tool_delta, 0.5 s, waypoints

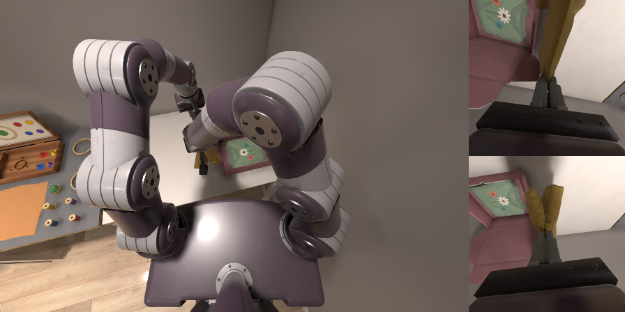R -117 568 353, -14 88 46, -95 1 -31, 4. L -158 571 488, -4 99 15, -96 1 -30, 8. Base. Head 0 62. Camera 1646, 0 88 47, 100 0 0

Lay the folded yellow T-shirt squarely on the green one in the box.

R521502538503500504496 L507494544501498505498 B500500500
